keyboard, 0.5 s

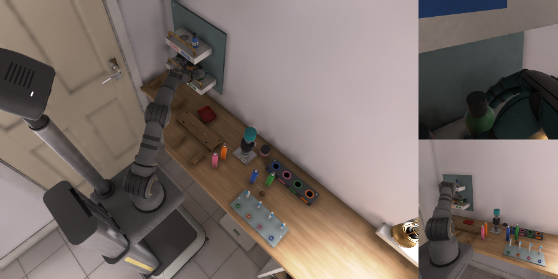R -39 980 1015, 5 64 77, 100 -2 -5, 48, tips 12 9 105, 18 69 106, 3 70 105. Base. Camera 1223, 1 86 52, 100 -1 0

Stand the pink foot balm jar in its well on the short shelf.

> a26 r32 s72
